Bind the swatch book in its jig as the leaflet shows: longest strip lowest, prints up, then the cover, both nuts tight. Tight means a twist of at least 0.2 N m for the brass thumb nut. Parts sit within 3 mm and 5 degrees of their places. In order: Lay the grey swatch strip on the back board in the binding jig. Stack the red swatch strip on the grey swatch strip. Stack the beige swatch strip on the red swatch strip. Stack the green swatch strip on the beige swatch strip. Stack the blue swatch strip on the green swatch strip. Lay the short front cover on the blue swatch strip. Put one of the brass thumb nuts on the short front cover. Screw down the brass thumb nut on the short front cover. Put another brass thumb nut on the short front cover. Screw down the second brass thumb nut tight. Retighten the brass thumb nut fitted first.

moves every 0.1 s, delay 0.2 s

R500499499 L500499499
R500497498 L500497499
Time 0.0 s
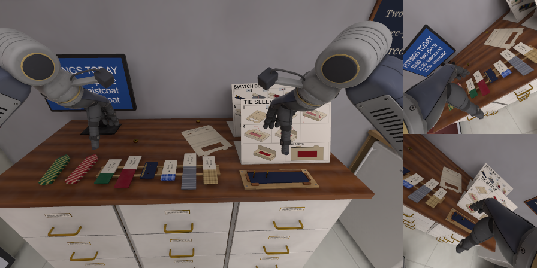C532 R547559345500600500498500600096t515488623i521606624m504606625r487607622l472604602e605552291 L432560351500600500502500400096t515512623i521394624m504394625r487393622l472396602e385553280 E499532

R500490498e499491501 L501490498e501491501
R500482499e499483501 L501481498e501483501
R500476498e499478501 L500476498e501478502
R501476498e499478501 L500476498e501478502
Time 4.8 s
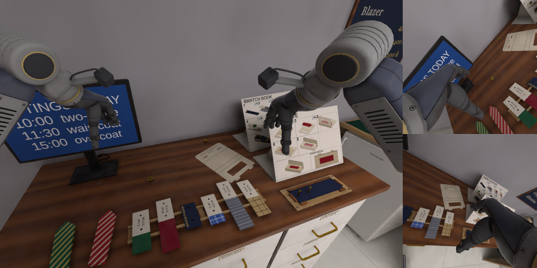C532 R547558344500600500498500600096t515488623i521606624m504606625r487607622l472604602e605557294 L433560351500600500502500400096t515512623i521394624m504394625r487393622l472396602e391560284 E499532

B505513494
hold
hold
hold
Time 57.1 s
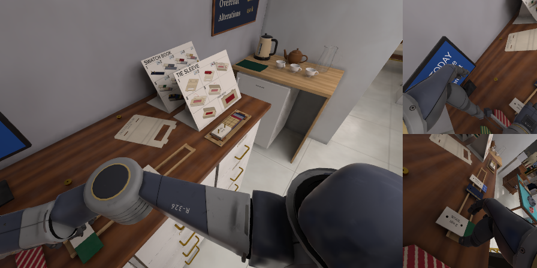C543 R409632292500600500563500578069t515505625i523588626m507588625r490540566l478539560e467567288 L380556304500600500552500415096t515512623i521394624m504394625r487393622l472396602e375555226 E469543

R503510500t500502500m500498500l501500500
R502514500500500500500t500506500i500497500m500496500r500500499
R502516500t500499500i500499500m499500500r500499500
R502515500m500501500r500499500
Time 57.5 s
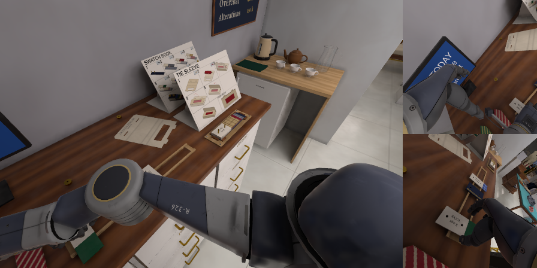C543 R409634292500600500564500577064t515508625i523587626m507586625r490540566l479539559e467568287 L380556304500600500552500415096t515512623i521394624m504394625r487393622l472396602e375555226 E469543

R503512499i500501500r500500501
R502507499t500503500i500496500m500495500
Rt500511500i500488500m500488500r500501500
Rm500488500
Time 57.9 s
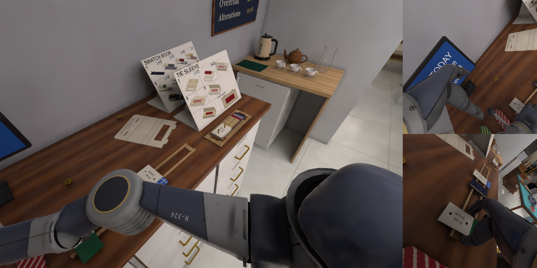C543 R410641292500600500563500577064t515508625i523586626m506586625r490540566l479539560e467572285 L380556304500600500552500415096t515512623i521394624m504394625r487393622l472396602e375555226 E469543

Rt500500499i500499500m500500499
Rt500513498i500496499m500496498r500500499l500500499
Rt502528495i499489498m499489497r500500497l500500497
Rt503538491i498482496m499482495
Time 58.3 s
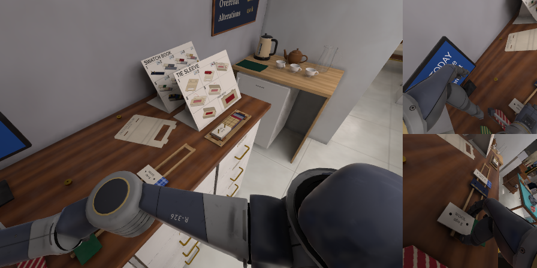C543 R409641292500600500563500577055t515509625i524579626m506579626r490540566l479539560e466572285 L380556304500600500552500415096t515512623i521394624m504394625r487393622l472396602e375555226 E469543

R503495500r500500497l501500497
R504490501t503538491i498479496m500480495r500500497l501501497
R507481505500498500500t503538490i499480496e502487517
R511474509500496500500r500500497l500500498e506481528
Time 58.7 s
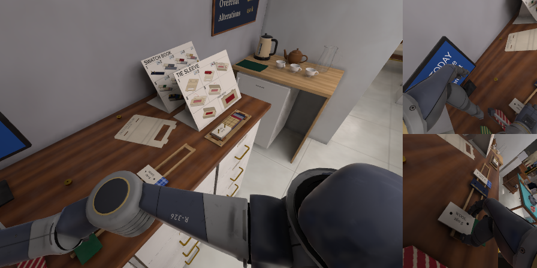C543 R410641292500600500563500577052t515512624i523579625m506579625r490540563l479539557e467572285 L380556304500600500552500415096t515512623i521394624m504394625r487393622l472396602e375555226 E469543

R518472517500494500500t503539490r500500497l500500498
R524473524500492500500
R531479533500489500500t503538491r500501497l500501498
R536487539500486500500t503537491i498482497m499482495e535485552
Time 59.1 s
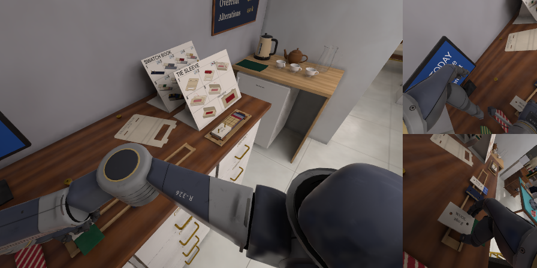C543 R414630297500600500559500581052t515512624i524578625m507578625r490540560l479540554e470564298 L380555304500600500552500415096t515512623i521394624m504394625r487393622l472396602e375555226 E469543

R541494542500484500500e543485550 Le500500501
R543498544500483499500t503535492i498483497m499483495r499501499l500501499e550486547
R544500546499483499500i499483497e555488542
R544499547500483499500r499502499e557488535
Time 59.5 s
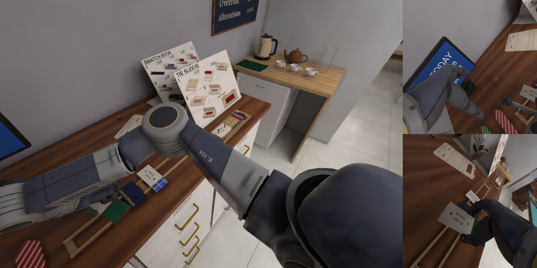C543 R428625313499600501542500591052t515512624i523578625m506578625r490541557l479541552e486558320 L380555304500600500552500415096t515512623i521394624m504394625r487393622l472396602e375555226 E469543

R544499546500483499500e561488529
R544499546500483500500e564485522
R544499546500484500500e567487516
R544500546500484500500e568489509
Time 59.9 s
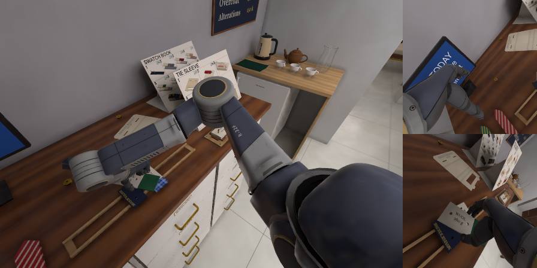C543 R446625334500600500516500599052t515511624i524578625m506578625r490543556l478542551e511552336 L379555303500600500552500415096t515512623i521394624m504394625r487393622l472396602e375555225 E469543

R543499547500483500500e568490502
R544499547500483500500e566493496
R544499546500483501500e562494490
R543500546500483501500e555495486
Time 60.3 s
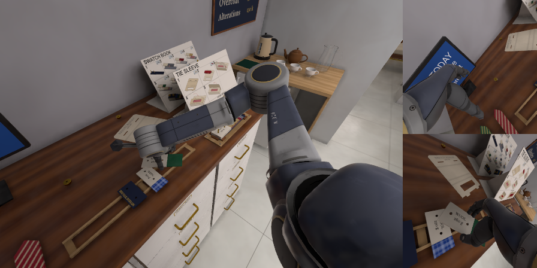C543 R465625355501600500491500600052t515511624i524578625m506578625r490543556l478542551e540546341 L379555303500600500552500415096t515512623i521394624m504394625r487393622l472396602e374555225 E469543

R543499546501483500500e547497484
R542498546501483500500e540499484
R540499544500484500500e530503487
R539500541500485500500e521504490
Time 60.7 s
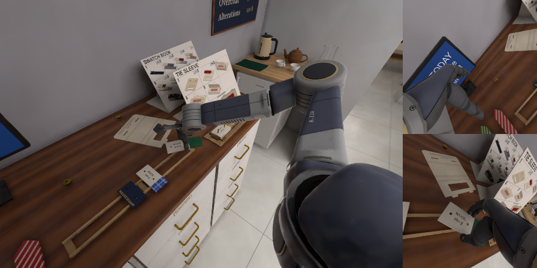C543 R483625375501600500465501594052t515511624i524578625m506578625r490543556l478542551e565544335 L379555303500600500552500415096t515512623i521394624m504394625r487393622l472396602e374555225 E469543

R537499540501485501500e517513493
R536499539501485501500e516527495
R535499538501485500500e510537499
R534499537501486499500e502537502
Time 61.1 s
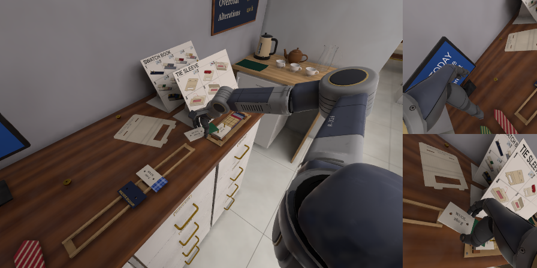C543 R500624395500600500445500583052t515511624i524578625m506578625r490543556l478542551e576546330 L379555303500600500552500415096t515512623i521394624m504394625r487393622l472396602e374555225 E469543

R532500534500487499500e492532505
R526500527500488500500e487522507
R519499520501491500500
R513499513501495500500
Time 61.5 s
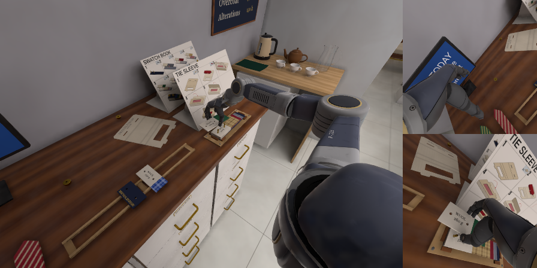C543 R515624411500600499429501571052t515511624i524578625m506578625r490543556l478542551e577561330 L379555303500600500552500415096t515512623i521394624m504394625r487393622l472396602e374555225 E469543

R507499506501497500500
hold
hold
hold
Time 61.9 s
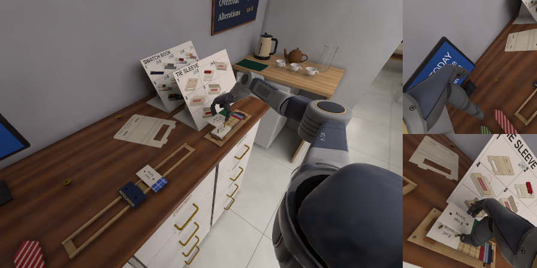C543 R521625418500600500423500563052t515511624i524578625m506578625r490543556l478542551e573565332 L379555303500600500552500415096t515512623i521394624m504394625r487393622l472396602e374555225 E469543

hold
R500499499
hold
R502500497
R504501495500499500500
R508504492
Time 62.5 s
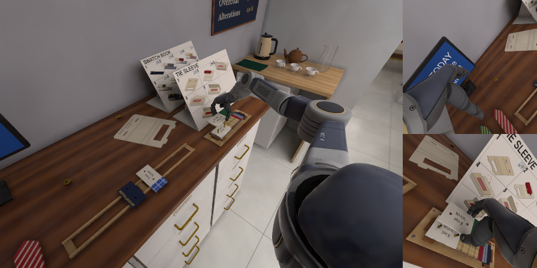C543 R521625418500600500423500563052t515511624i524578625m506578625r490543556l478542551e573565333 L379555303500600500552500415096t515512623i521394624m504394625r487393622l472396602e374555225 E469543

R512507489
R512508489
R508507492
R504505495
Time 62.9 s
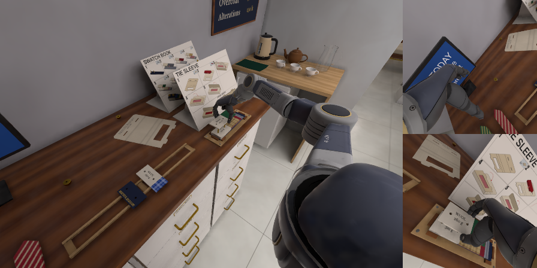C543 R525627416500600500422500563052t515511624i524578625m506578625r490543556l478542551e577567330 L379555303500600500552500415096t515512623i521394624m504394625r487393622l472396602e374555225 E469543

R501504497
R499506498
R499508499
R500510499e495502504
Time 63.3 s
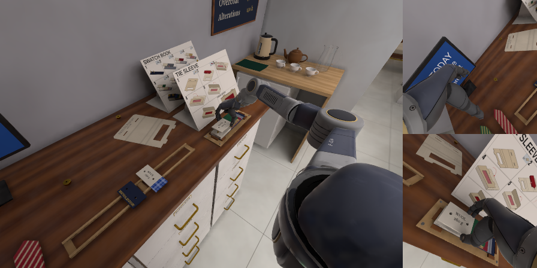C543 R527630414500600500422500563052t515511624i524578625m506578625r490543556l478542551e579569329 L379555303500600500552500415096t515512623i521394624m504394625r487393622l472396602e374555225 E469543

R501510499e495503504
R501507499
R500504498500500500500
R500502498
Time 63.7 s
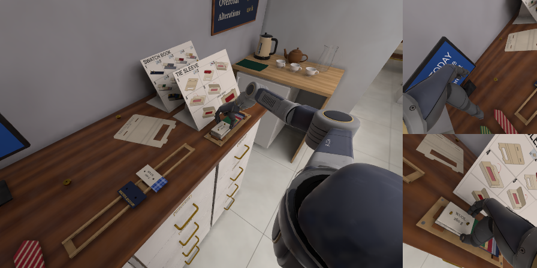C543 R527634414500600500422500563052t516511624i524578625m506578625r490543556l478542551e578570329 L379555303500600500552500415096t515512623i521394624m504394625r487393622l472396602e374555225 E469543

hold
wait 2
Rt501535492i498483497
R500499498
R499499498
